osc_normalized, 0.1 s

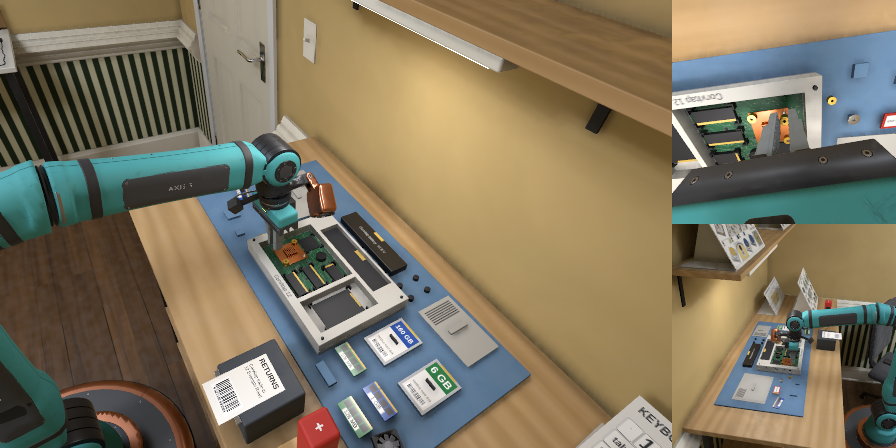R 591 -112 64, 0 0 -100, 18 98 0, 13. Base. Camera 134 -617 743, 60 44 -67, 65 -75 8

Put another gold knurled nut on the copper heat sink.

[0.000, 0.000, -0.013, 0.000, 0.000, 0.000, 0.84, 0.000, 0.000, 0.000]
